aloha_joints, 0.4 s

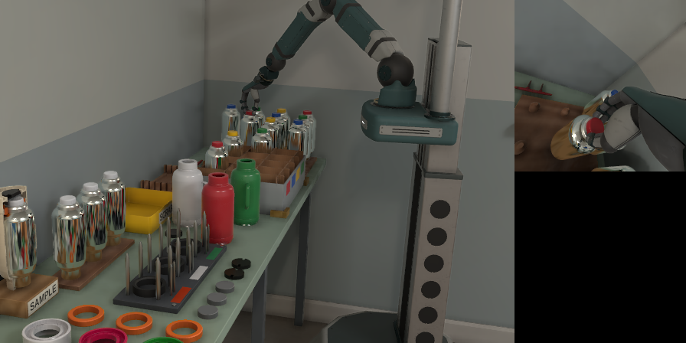R joints 42 46 91 5 0, 556 -431 197, 2 -1 -100, 74 -68 2, 27, tips 15 24 124, 24 66 125, 6 68 125. Torso joints 718. Base. Camera 312 2149 689, 8 -96 -27, -100 -9 4
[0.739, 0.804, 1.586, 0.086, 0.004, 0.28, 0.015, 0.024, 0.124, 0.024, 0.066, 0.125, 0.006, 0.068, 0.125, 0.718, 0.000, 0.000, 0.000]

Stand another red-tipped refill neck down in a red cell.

[0.738, 0.781, 1.590, 0.105, 0.004, 0.13, 0.016, 0.041, 0.119, 0.023, 0.058, 0.123, 0.006, 0.060, 0.122, 0.719, 0.000, 0.000, 0.000]
